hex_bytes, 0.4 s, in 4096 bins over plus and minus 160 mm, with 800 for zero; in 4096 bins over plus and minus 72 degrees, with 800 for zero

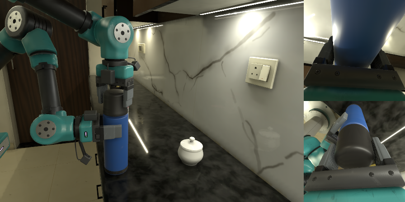R -101 171 556, 0 100 -1, 94 -1 -34, 72. L -99 253 558, 97 0 24, -24 -1 97, 72. Camera 409, 1 29 96, 100 -4 0

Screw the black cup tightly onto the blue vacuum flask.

8018008008007FC802016800800800800800800563
